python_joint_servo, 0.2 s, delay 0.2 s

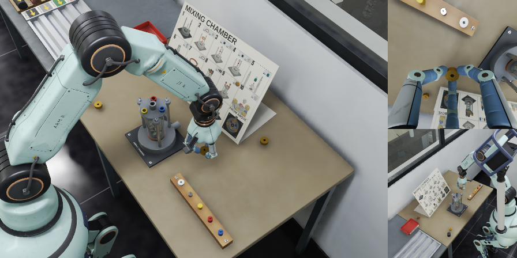R joints 9 26 109 3 34 -96, 438 -77 108, 1 0 -100, 11 99 0, 21, tips 0 -19 146, 16 9 146, -16 9 146. Torso joints 219. Base. Camera -9 -684 1235, 33 49 -81, 82 -57 -1
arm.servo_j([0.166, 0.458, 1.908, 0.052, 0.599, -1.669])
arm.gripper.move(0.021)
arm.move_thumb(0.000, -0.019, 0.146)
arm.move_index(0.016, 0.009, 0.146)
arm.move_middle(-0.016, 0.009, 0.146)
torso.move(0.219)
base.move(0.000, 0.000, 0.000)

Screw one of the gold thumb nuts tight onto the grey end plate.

arm.servo_j([0.042, 0.275, 1.899, 0.009, 0.791, -2.309])
arm.gripper.move(0.007)
arm.move_thumb(0.000, -0.011, 0.143)
arm.move_index(0.006, 0.003, 0.141)
arm.move_middle(-0.006, 0.003, 0.141)
